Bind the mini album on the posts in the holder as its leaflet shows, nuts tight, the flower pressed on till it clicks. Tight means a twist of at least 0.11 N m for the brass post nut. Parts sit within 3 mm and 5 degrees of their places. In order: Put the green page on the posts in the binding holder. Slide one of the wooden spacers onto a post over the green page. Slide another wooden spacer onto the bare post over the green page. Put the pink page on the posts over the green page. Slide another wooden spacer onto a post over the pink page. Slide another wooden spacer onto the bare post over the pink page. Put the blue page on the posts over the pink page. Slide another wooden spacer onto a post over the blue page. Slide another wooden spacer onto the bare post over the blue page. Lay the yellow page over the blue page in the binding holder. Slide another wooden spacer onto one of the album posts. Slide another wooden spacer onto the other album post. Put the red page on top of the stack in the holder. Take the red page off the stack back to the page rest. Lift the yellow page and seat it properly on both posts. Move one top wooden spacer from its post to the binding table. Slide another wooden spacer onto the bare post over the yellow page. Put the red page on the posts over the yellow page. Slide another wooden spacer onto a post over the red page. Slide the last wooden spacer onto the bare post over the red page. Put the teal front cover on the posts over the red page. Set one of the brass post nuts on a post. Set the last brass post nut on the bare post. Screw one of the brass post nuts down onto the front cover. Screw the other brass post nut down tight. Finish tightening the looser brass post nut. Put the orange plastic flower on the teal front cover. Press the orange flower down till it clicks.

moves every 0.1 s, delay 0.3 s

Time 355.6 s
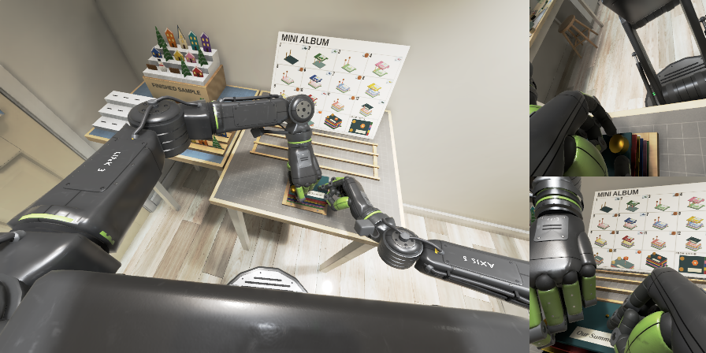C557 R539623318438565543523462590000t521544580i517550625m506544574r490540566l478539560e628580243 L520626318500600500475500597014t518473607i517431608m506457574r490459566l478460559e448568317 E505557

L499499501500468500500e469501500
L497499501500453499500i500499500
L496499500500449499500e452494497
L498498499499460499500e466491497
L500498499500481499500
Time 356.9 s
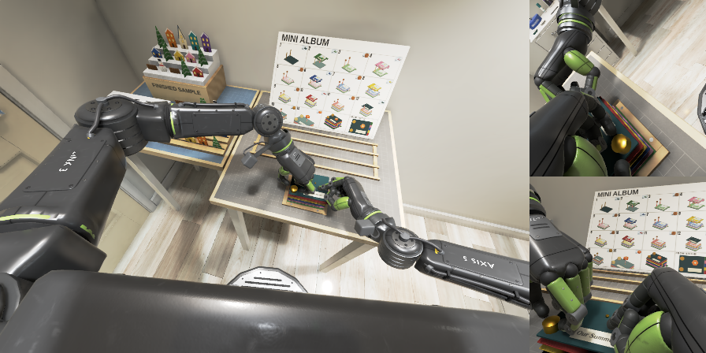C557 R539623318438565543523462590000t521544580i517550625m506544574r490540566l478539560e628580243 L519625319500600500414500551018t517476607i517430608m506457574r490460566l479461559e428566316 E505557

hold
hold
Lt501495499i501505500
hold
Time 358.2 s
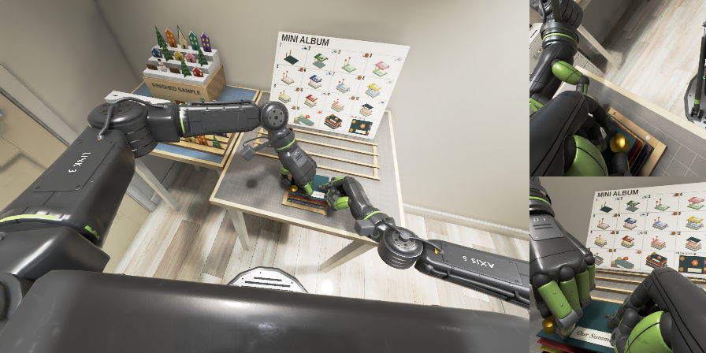C557 R539623318438565543523462590000t521544580i517550625m506544574r490540566l478539560e628580243 L519626319500600500425500566009t517469606i517433608m506457574r490460566l479461559e432567316 E505557

Lt500499500
Lt501500499i501504498m500500499
Ri499503500 Lt501495496i502510496m500500497r500500497l500499498
Li502509497l501500497
Lt500495497i501508497m500500497r500500497l501499497
L499499499500504500500t500492497i501509496m500500497r500500497l501499498
L499499499500512500500t501490496i502511495m500500497r500500497l500500498
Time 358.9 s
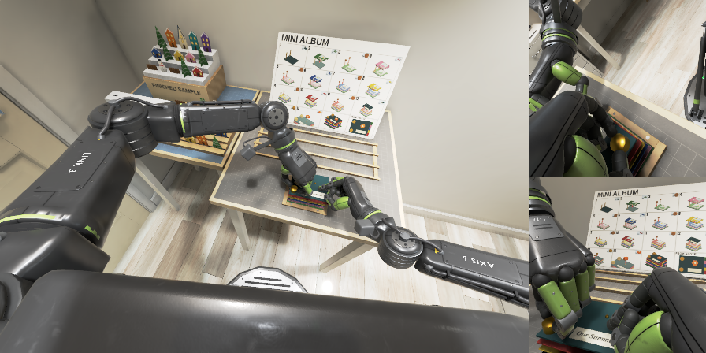C557 R539623318438565543523462590000t521544580i517550625m506544574r490540566l478539560e628580243 L519626319500600500425500566005t518466605i518435607m506457573r490460565l479461559e432567316 E505557

Ri499504500 L499500499500518500500t501490495i502512494m500500497r500500497l500500498
L499500499500520500500t501488494i503514493m500500497r500500497l500500498e519499502
L499500498500520500500t501487492i503515491m500500497l500499498
L498500498501520500500t500486492i503516491m500500497r500499498l500499498
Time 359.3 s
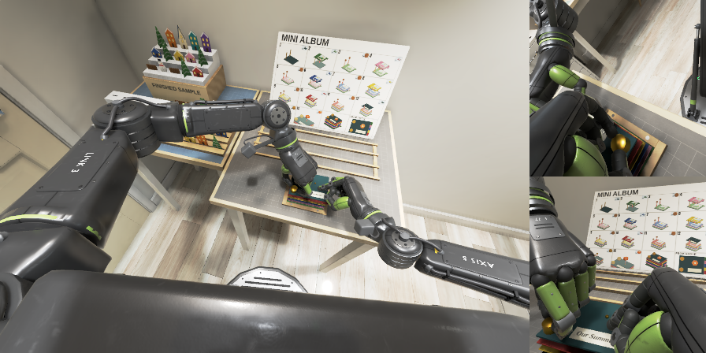C557 R539623318438565543523462590000t521544580i517550625m506544574r490540566l478539560e628580243 L519625319500600500431500572005t518466605i518435608m506457569r490460561l479460555e434568316 E505557

L498500498500520500500t500484492i503518490m500500497r500499498l500499498
Ri499505501 L498500498500519501500m500499498
L498500498500515500500t500492496i502510496m500499500
L498501498500508500500t500500499i500501500m500500502r500501501l500500501
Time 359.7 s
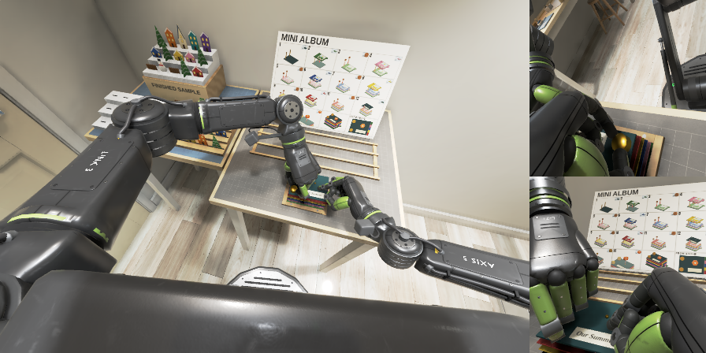C557 R539623318438565543523462590000t521544580i517550625m506544574r490540566l478539560e627580243 L520625318501600500455500589005t519465605i517435608m506457565r490459558l479459553e442567317 E505557

Lt500503501i500498500
L497501499t500504501i500495500r500500501
Lt500504501
Li499497500
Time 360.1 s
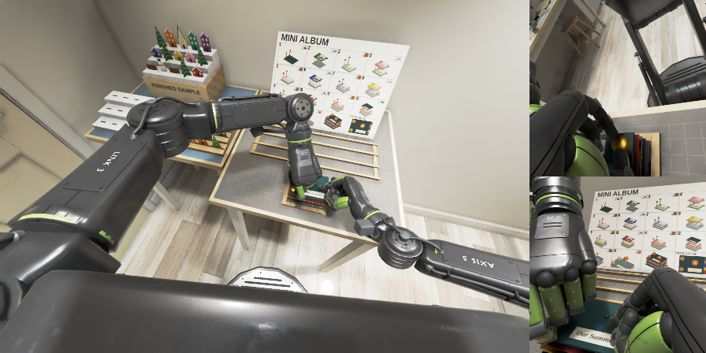C557 R539623318438565543523462590000t521544580i517550625m506544574r490540566l478539560e627580243 L520625318501600500475501597005t520466605i517435608m506456564r490459557l478459552e448568317 E505557

Lt499504500i499500500m500501504r500500503l501502503
Lm500500506r500501504l500501503
L499499500501488500500t498505500i500499500m500500506l500500503e489497501
Ri498505501 L499499501501467500500m500500504r500501503l500500503
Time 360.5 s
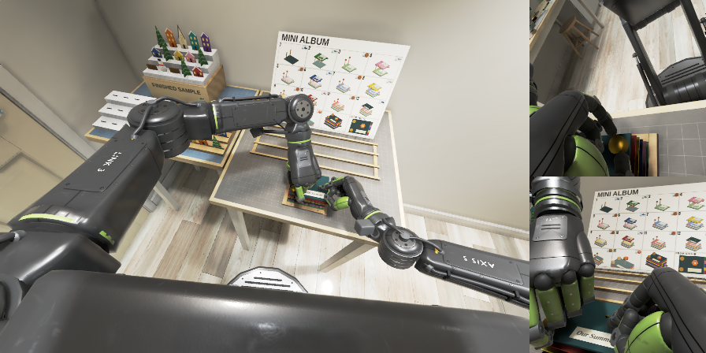C557 R539623318438565543523462590000t521544580i517550625m506544574r490540566l478539560e628580243 L519625318500600500475500597011t519470606i517431608m506456565r490459558l478459552e448568317 E505557

L497499501500453500500m500500503l500500503e456498499
L497499501500449499500r500500502
L498498500500461498500r500500502
L499498498499481498500r500499502l501501501
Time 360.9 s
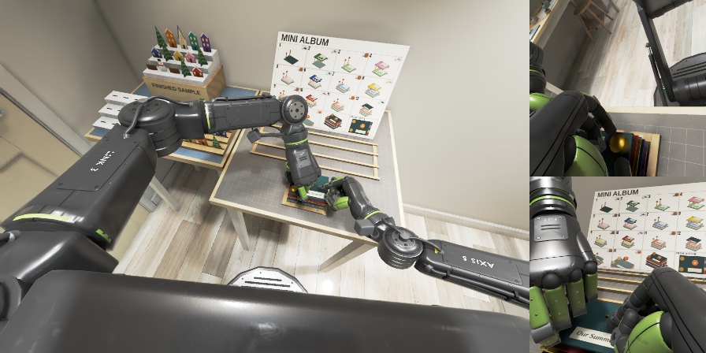C557 R539623318438565543523462590000t521544580i517550625m506544574r490540566l478539560e627580243 L519626318499600501453499588017t517475606i517430608m506457572r490460562l478460556e442567317 E505557

Ll501501501
hold
L499499500
L499495500
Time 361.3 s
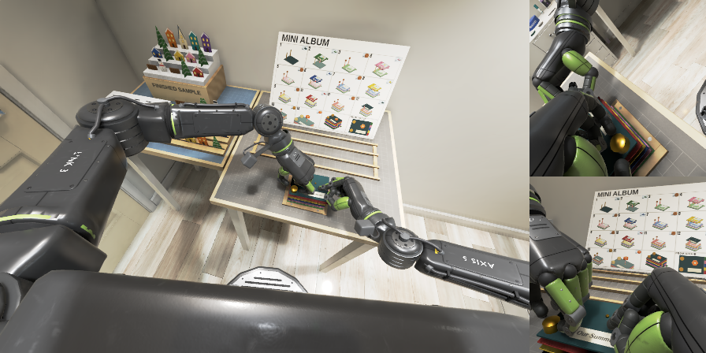C557 R539623318438565543523462590000t521544580i517551625m506544574r490540566l478539560e628580243 L519626319500600500414500551018t517476606i517429608m506457574r491460565l478460559e428566316 E505557

L499488500
L499485501500497500500e499487502
L500486505500492500500e496488501
L501490508500488500500e495491500
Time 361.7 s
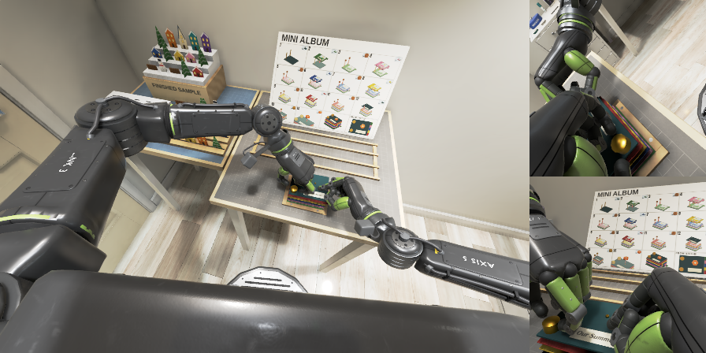C557 R539623318438565543523462590000t521544580i517550625m506544574r490540566l478539560e628580243 L519625319500600500414500551018t517476606i517429608m506457574r491460566l479461559e428566316 E505557

L501495509500485500500
L501498510500483500500
L502499511500483500500
L502499511501483500500
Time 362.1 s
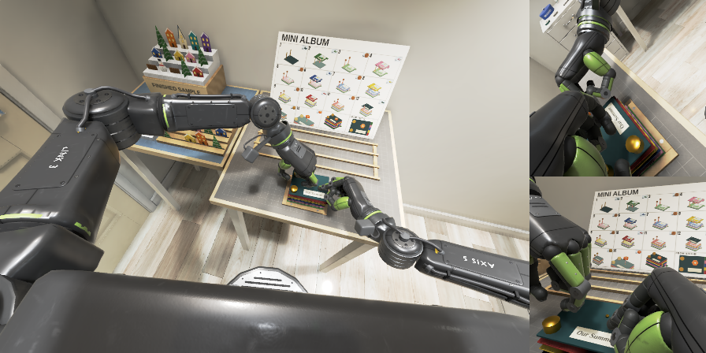C557 R539623318438565543523462590000t521544580i517550625m506544574r490540566l478539560e628580243 L520619321500600500409500541018t517476606i517429608m506457574r491460566l479461559e426561316 E505557

L502499510501483500500
L502498510500483499500
L501498510500483499500e501487501
L501499509500484500500e502487501
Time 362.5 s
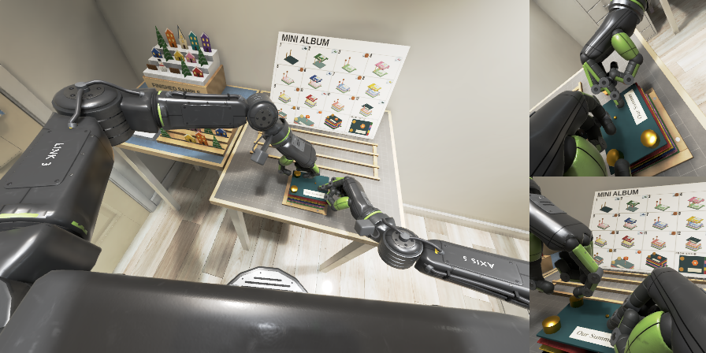C557 R539623318438565543523462590000t521544580i517550625m506544574r490540566l478539560e628580243 L521619325500600500402500519018t517476606i517429608m506457574r491460566l479461559e425558316 E505557

L501499507500485500500
L501502505500489500500
L500508504500495500500
L499512502
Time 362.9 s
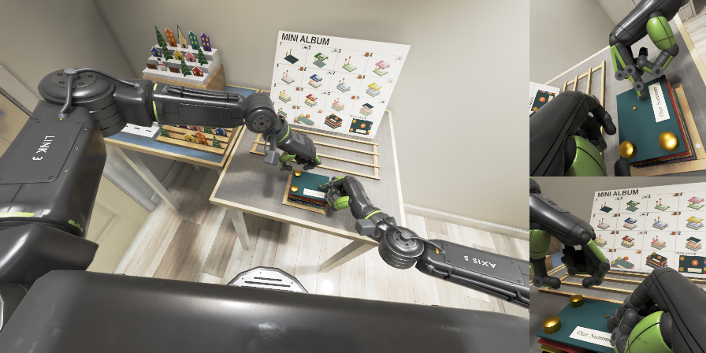C557 R539622318438565543523462590000t521544580i517551625m506544574r490540566l478539560e628579243 L522618331500600500400500490018t517476606i517429608m506457574r491460566l479461559e425553316 E505557

L499512500
L499509500
Ri499504500
hold
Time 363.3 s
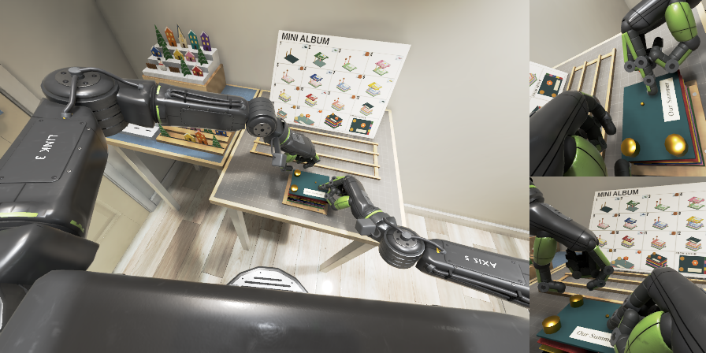C557 R539622318438565543523462590000t521544580i517550625m506544574r490540566l478539560e628579243 L522622332500600500402500480018t517476606i517429608m506457574r491460566l479461559e426554316 E505557

L499499499
hold
L498500498501499500500
L498500496
L498500496
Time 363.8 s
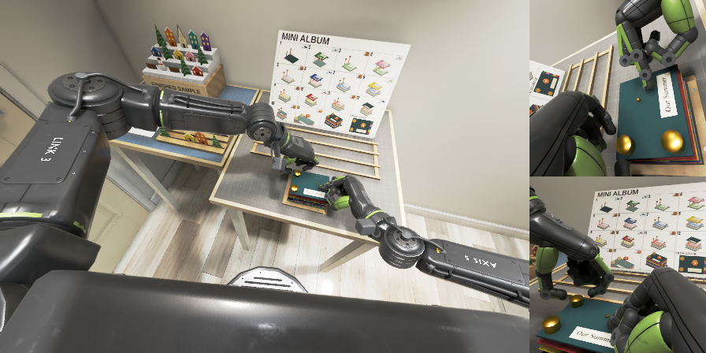C557 R539622318438565543523462590000t521544580i517550625m506544574r490540566l478539560e628579243 L522624333500600500402500480018t517476606i517429608m506457574r491460566l479461559e426555316 E505557

hold
Ri499505501
Lt500495500i500505500
hold
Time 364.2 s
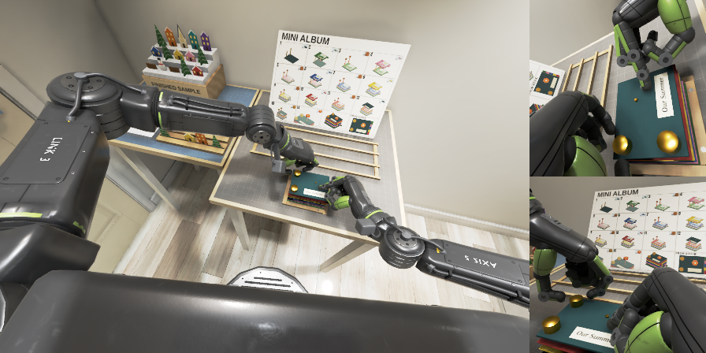C557 R539622318438565543523462590000t521544580i517550625m506544574r490540566l478539560e628579243 L522624332500600501402500479018t517476606i517429608m506457574r491460566l479461559e426555316 E505557

Li501505500
Li501505500
Li501505500
Lt500499500i500501499
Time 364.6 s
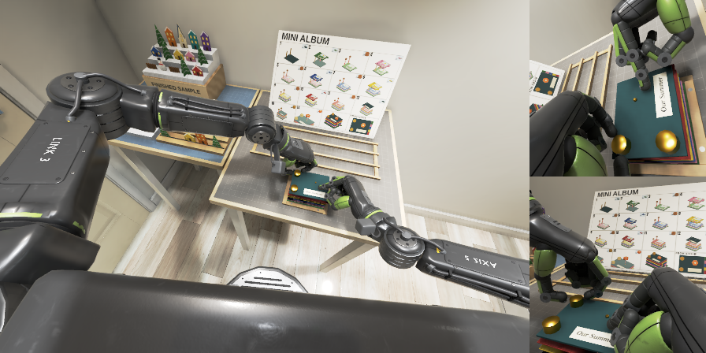C557 R539622318438565543523462590000t521544580i517550625m506544574r490540566l478539560e628579243 L522625332500600501402500479012t517472606i517434608m506457574r491460566l479461559e426555316 E505557

Lt501497500
Lt501496500
Lt500496500
Lt500499500
Lt500496497i501507497m500500499r499500499l500500499
Lt501489494i502513494m500500497r500500497l500500498
L499499500500501499500t502484491i503517491r500500497l501500497
L499500500500511500500m500500497r500500497
L499500500500521501500t502483491i503517491m500500497r500500497l501499497
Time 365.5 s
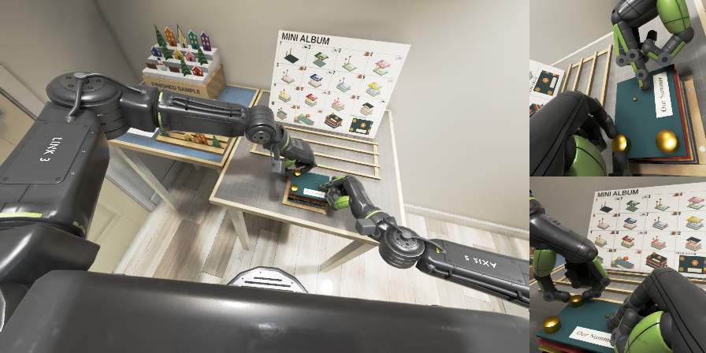C557 R539622318438565543523462590000t521544580i517550625m506544574r490540566l478539560e628579243 L522624332500600501402500479006t518467606i518436607m506457574r490460566l479461559e426555316 E505557

L500500500500526500500m500500497r500500497
L499501499500527500500i501518490m500500497r500500497l500500498
L499501497500527500500m500500497r500500497l500500498
L499500499500527500500e517511501
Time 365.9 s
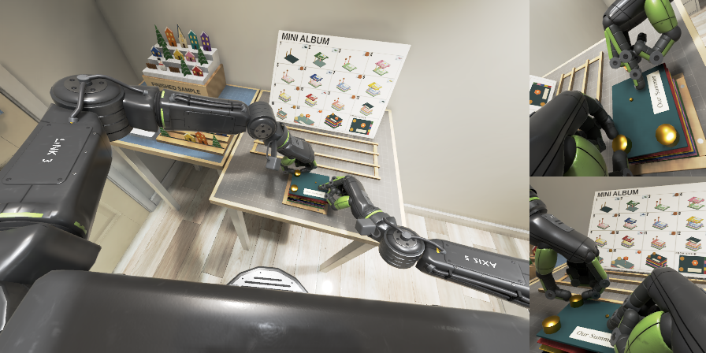C557 R539622318438565543523462590000t521544580i517550625m506544574r490540566l478539560e628579243 L522624332499600501400500491005t518467606i518437608m506457570r490460562l479461556e427557316 E505557

L500501501500527500500t505484491m500500497r500499498l500499498
L500501500500527500500
L499501498500527501500
L499501498500527501500t501484491i504518489m500499499r499499499l500499499
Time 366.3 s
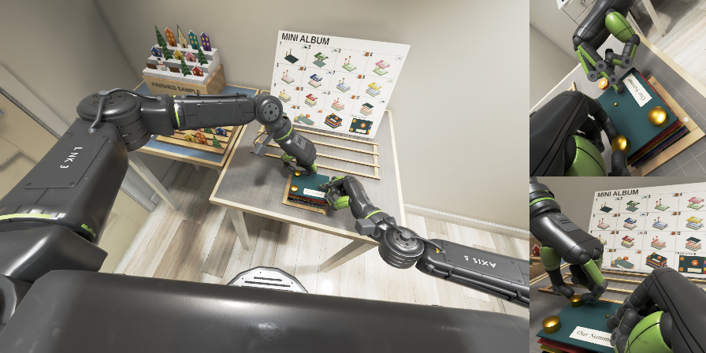C557 R539623318438565543523462590000t521544580i517551625m506544574r490540566l478539560e628580243 L522625332500600501407500536004t517466606i517436608m506457566r491460558l479460553e432564317 E505557

L498501498500527501500
L498501498500527501500e530498499
L498501498501528501500m500499499r500498499
L497501498501526501500t500488494i503514492r500499500
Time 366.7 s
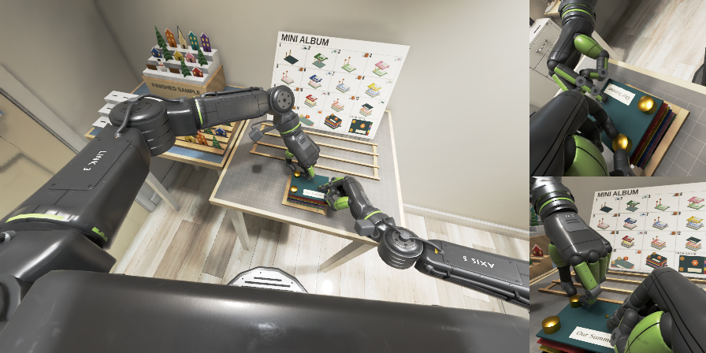C557 R539623318438565543523462590000t521544580i517550625m506544574r490540566l478539560e627580242 L523625332500600500429500570005t520466606i517436608m506456564r490459557l479459551e442567317 E505557

L497501499500516501500t500496498i501505498
Lt500501500i500499500m500501501r500501500
Lt500503500i499497500r500501500
Lt500506501i499495500
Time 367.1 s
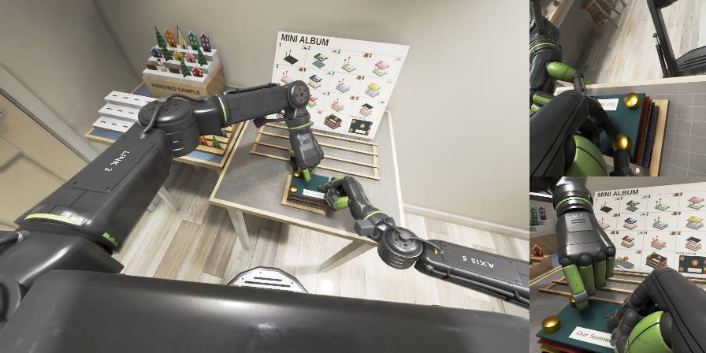C557 R539623318438565543523462590000t521544580i517550625m506544574r490540566l478539560e627580243 L523625331501600500458500591005t520466606i518436608m506455563r490458556l478458551e455566316 E505557

Lt499507501i499495499m500501505r500500503l500501504
Ri498506501 Li500497499m500501507r500501504l500501503
Lt498503500i500500499m500501507r500501507l501502506
L499499499501496500500t499503500i500499500m500500505l500500503
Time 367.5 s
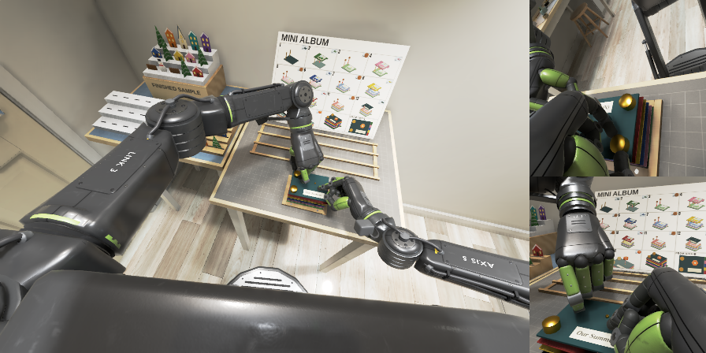C557 R539623318438565543523462590000t521544580i517550625m506544574r490540566l478539560e627580243 L523625331500600500467500594008t519468606i517434608m506456563r490459556l478458551e457567316 E505557

L499499500501478500500t499502500i500499500m500499504r500500504l500500503e474498503
L497499501500459499500i500499500l500500502
L496499501500450499500r500500502l501501502
L497498500500452499500i500501500e452493499
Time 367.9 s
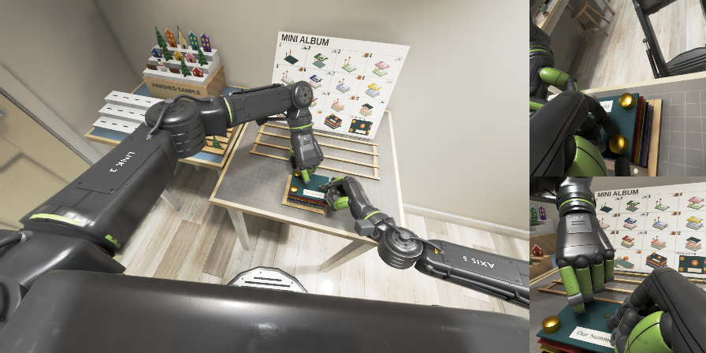C557 R539623318438565543523462590000t521544580i517550625m506544574r490540566l478539560e627580243 L523625331500600501464499593016t518475607i517430607m506457572r490460563l479460557e456567316 E505557

L499497499500470498500
Ll500500501
hold
hold
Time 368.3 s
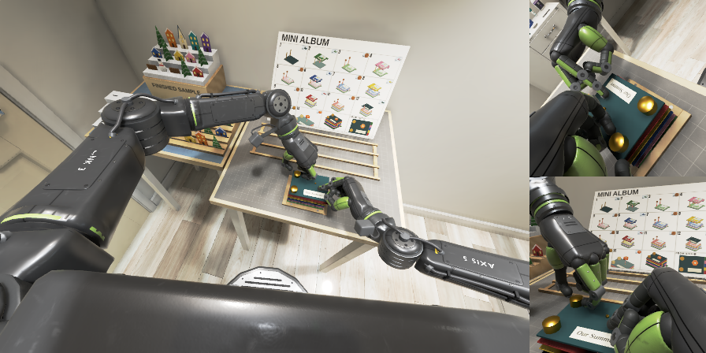C557 R539623318438565543523462590000t521544580i517551625m506544574r490540566l478539560e628580242 L522626332499600501414499551018t517476607i517430607m506456574r490460566l479461559e436565317 E505557

L498500500499500500500
Ri499505501 Lt500495500i500505500
hold
Li500505500
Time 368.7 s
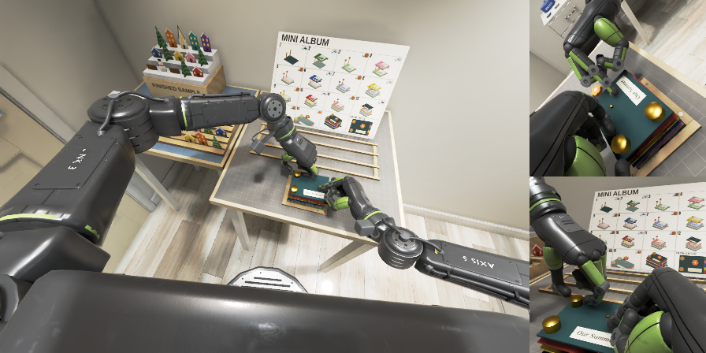C557 R539623318438565543523462590000t521544580i517551625m506544574r490540566l478539560e628580243 L523625332500600501410500543018t517476607i517430607m506456574r490460566l479461560e433565317 E505557

Li500499500
Lt500499500i500499500
Lt500498500
Ri499504500 Lt500497500
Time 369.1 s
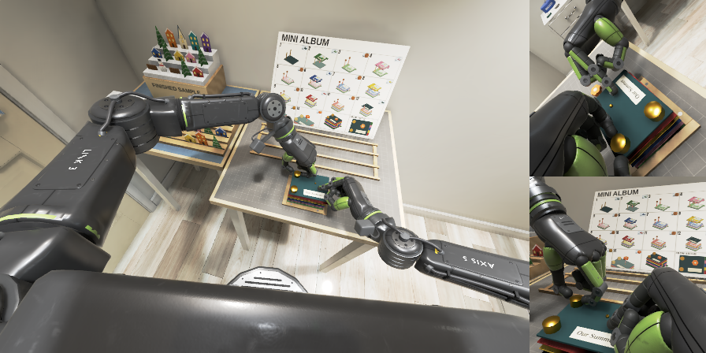C557 R539623318438565543523462590000t521544580i517551625m506544574r490540566l478539560e628580243 L522626332500600500410500543012t517472607i517434608m506456574r490460566l479461560e434565317 E505557

Lt500497500
Lt500497500
hold
hold
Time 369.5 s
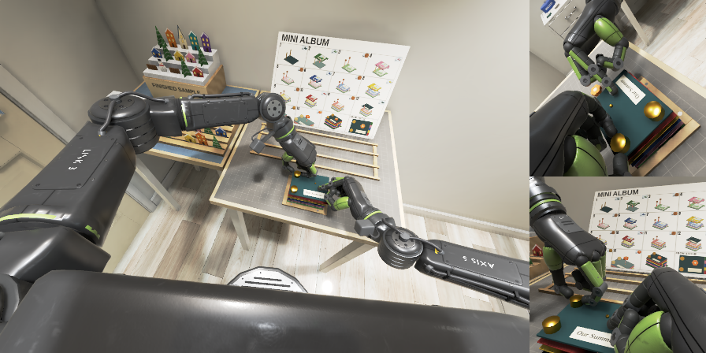C557 R539623318438565543523462590000t521544580i517550625m506544574r490540566l478539560e628580243 L522626332500600500410500543010t517469607i517433608m506456574r490460566l479461560e433565317 E505557

hold
Lt501500499i501503499
Lt501494496i501510496m500500498r500500498l500500498
L499499500500501500500t501492495i502510495m500500497r500500497l501500497
L499499500500509500500t501493496m500500497r500500497
L500499499500517500500t501492496i502510496m500500497r500500497l501499497
L500499499500520500500t500493497i501509496m500500497r500500497
L499499498500520500500t500495498i501508497m500500497r500500497l500500498
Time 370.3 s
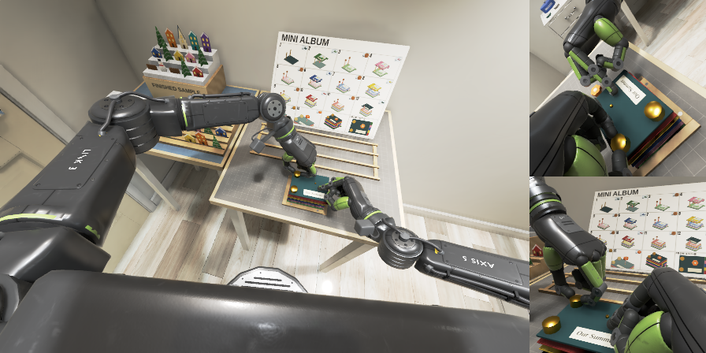C557 R539623318438565543523462590000t521544580i517550625m506544574r490540566l478539560e628580243 L522626332500600500410500544005t518466605i518435607m507456572r490460564l479461558e434565317 E505557

Ri499505501 L499500498500521500500t500493497i502509496m500500497r500500497l500500498
L499500498500521500500t500492496i502511495m500500497l500500498
L498500497500521501500t500490495i502513494m500500497r500499497l500499498e523498499
L498500497500521501500t500488494i503515492m500500497l500499498
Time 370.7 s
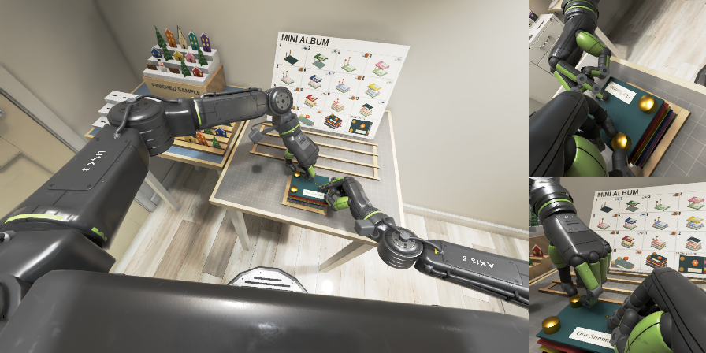C557 R539623318438565543523462590000t521544580i517550625m506544574r490540566l478539560e627580242 L523625332500600500423500564005t518465605i518435607m507456569r490460561l479460555e441567317 E505557

L498500498500521500500t501486493i503516491
L497500498500519500500t501489494i503513493m500499499
Ri498506501 L497500498500512501500t500496498i501505498m500500501
Lt500501500i500499500r500500501l500500501
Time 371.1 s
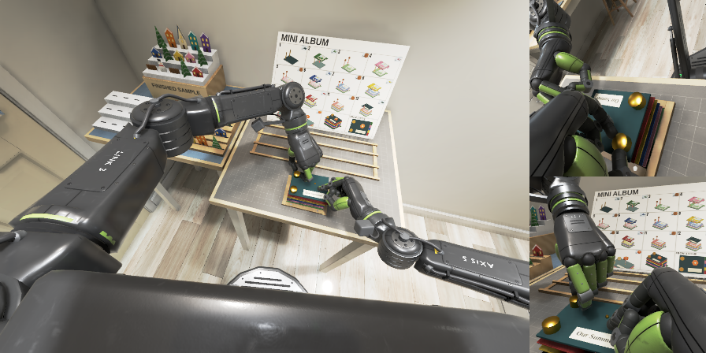C557 R539623318438565543523462590000t521544580i517550625m506544574r490540566l478539560e627580242 L523625331500600500450500587004t518465606i517435608m507456564r491459557l479459552e451567317 E505557

Lt500504501i500497500
Lt500505501i500495500
hold
Lt500504501m500500501r500500501l500501501
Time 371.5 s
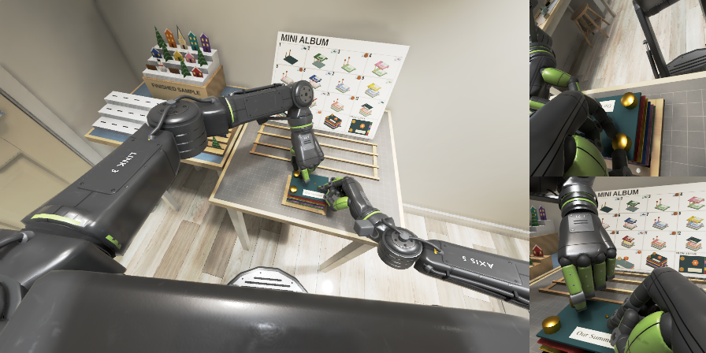C557 R538623318438565543523462590000t521544580i517550625m506544574r490540566l478539560e627580242 L523625331500600499466501594005t518465606i517435608m507456564r491459557l479459552e457567316 E505557

Lt499504501i499501500m500501505r500500502
L499499499500496500500t499505501i499500500m500500506l500500502
L499499500501478500500t499504500m500500506r499500504l501502503e475499504
L498500501501459499500t500503499m500500505r499500504l501502503
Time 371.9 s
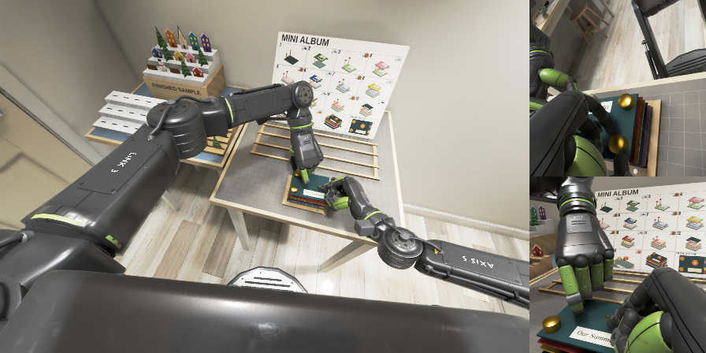C557 R539623318438565543523462590000t521544580i517551625m506544574r490540566l478539560e627580243 L523626331500600499467500594012t518470607i517430608m507456565r491459558l478459553e457567316 E505557

L496499501500450499500r500500504l501502503e447497503
L497498501500452499500r500500502l500500502
Ri499505501 L499497500500470499500r500500502
Lr500500502l500499501
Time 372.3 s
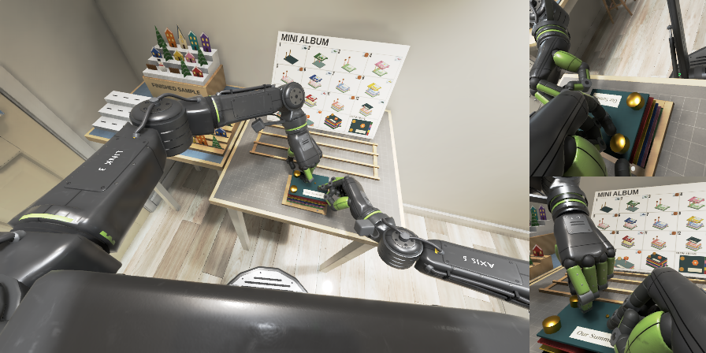C557 R539623318438565543523462590000t521544580i517551625m506544574r490540566l478539560e627580243 L523626332499600500438499579017t517476607i517430608m507457572r490459562l479461556e446567317 E505557

L500499499500498499500
Ll500500501
Ll500500501
hold
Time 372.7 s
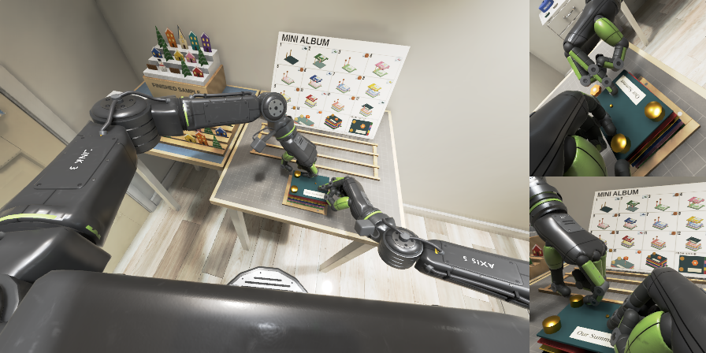C557 R539623318438565543523462590000t521544580i517551625m506544574r490540566l478539560e628580243 L523625332499600500410499543018t517476606i517430608m507457574r490460565l479461558e434565317 E505557

hold
L498498499500501500500t500495500i501505500
hold
Li501505500
Lt500498500i500501500
